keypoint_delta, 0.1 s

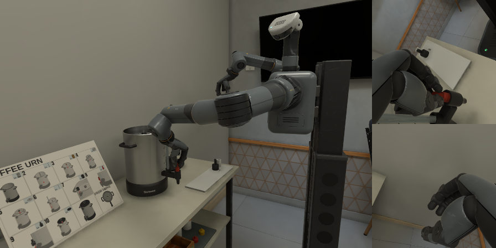R 223 141 1511, 0 100 1, -66 -1 75, 30, tips 16 23 124, 26 70 125, 6 70 125, -13 40 66. L -49 385 1018, -15 97 21, -77 2 -64, 4, tips 17 -36 124, 24 -56 125, 6 -56 125, -13 -41 60. Base. Camera 539, -1 20 98, 100 3 0

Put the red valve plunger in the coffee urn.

R500500500503500497497500504t500499500i500500500m500499500r500500499 L500509500503500503496501497t501493498i500504499m500504499r500500500 B500500500
